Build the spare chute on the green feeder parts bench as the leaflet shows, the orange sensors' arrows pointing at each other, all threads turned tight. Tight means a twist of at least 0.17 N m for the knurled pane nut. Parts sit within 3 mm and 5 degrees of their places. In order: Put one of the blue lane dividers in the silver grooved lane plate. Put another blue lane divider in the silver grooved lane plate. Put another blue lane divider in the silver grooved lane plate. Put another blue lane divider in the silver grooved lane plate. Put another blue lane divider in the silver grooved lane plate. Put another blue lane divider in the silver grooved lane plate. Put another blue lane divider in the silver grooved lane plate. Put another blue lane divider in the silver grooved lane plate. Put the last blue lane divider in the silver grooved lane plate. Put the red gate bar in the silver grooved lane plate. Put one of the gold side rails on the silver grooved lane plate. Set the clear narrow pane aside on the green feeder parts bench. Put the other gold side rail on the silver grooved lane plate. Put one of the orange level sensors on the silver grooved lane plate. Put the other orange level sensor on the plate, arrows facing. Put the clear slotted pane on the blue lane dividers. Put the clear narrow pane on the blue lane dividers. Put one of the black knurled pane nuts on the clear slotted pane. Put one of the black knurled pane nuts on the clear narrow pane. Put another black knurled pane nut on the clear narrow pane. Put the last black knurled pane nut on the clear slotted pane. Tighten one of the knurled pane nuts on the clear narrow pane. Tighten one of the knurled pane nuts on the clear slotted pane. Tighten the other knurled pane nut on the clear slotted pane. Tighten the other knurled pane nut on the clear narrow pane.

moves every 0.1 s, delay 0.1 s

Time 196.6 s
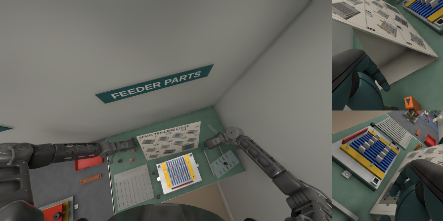C568 R577709268500600500407500463022t517521606i517572607m506544574r490541566e625615209 L439721263500600500407500465017t515476624i515431625m507457575r490459566e374595240 E500569

L499497495500493500500e488514452
L498499497500493500500e493513459
L497499497501493500500
L497499497501493500500
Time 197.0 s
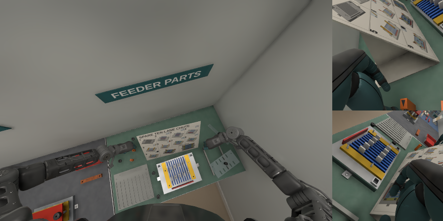C569 R576708268500600500407500463022t517521606i517572607m506544574r490541566e625615209 L439720261500600500411500455017t515476624i515431625m507457575r490459566e370600223 E500569

L498500496501494500500
L498500497500494500500
L499500496500494500500
L499499497500493500500
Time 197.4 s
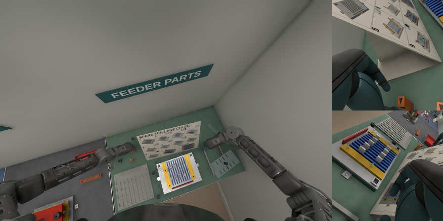C569 R577708268500600500407500463022t517521606i517572607m506544574r490541566e625615209 L438720259500600500415500447017t515476624i515431625m507457575r490459566e370603213 E500569

L499500495501492500500
L498500492501489499500
L498500489500485499500e510509458
L496500489500483500500e513509455
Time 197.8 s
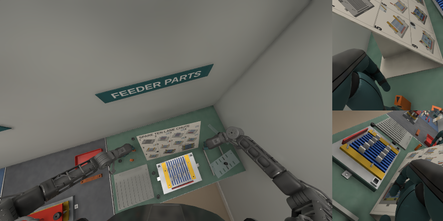C569 R576708268500600500407500463022t517521606i517572607m506544574r490541566e625615209 L437719255501600500427500432017t515476624i515431625m507457575r490459566e373606199 E500569

L496500487500480500500e521511445
L496499483501474500500e536514430
L494500479500470500500e552514421
L493500478500468500500e564511424
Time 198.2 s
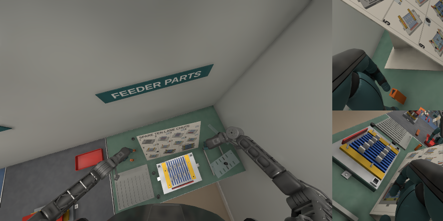C569 R577708268500600500407500463022t517521606i517572607m506544574r490541566e625615209 L435719249501600500452500412017t515476624i515431625m507457575r490459566e386611173 E500569

L492504481500472501500e564509440
L495511485501479501500e555510462
L498512492501487501500e538509481
L500507497e519505493
